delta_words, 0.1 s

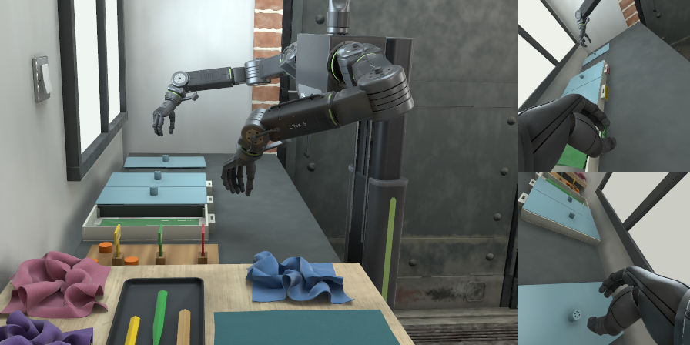R -334 379 2048, 0 100 0, -60 0 -80, 40, tips 13 13 104, 20 65 105, 6 66 105, -8 34 55, -18 33 50. L -24 389 1342, 7 100 5, 56 0 -83, 18, tips 13 -24 104, 17 -55 105, 4 -55 105, -11 -55 102, -23 -56 92. Base. Camera 501, 1 25 97, 100 -3 0

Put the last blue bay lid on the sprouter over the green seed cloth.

R left 1 down 19 near 1t500500500i500500500m500500500r500500500l500500500 L right 0 tipaway 0 close 1t500500500i500499500m500500500r500501500l500500500 B500500500
